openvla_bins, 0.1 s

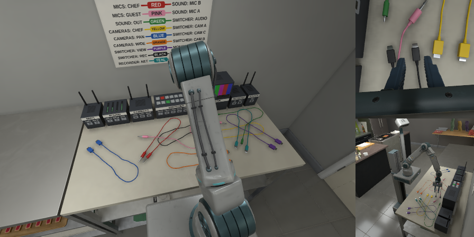R 161 3 894, 40 48 78, 39 68 -62, 30. Base. Camera 738, 0 -67 -74

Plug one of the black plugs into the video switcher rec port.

131 133 135 127 127 127 67 128 128 128
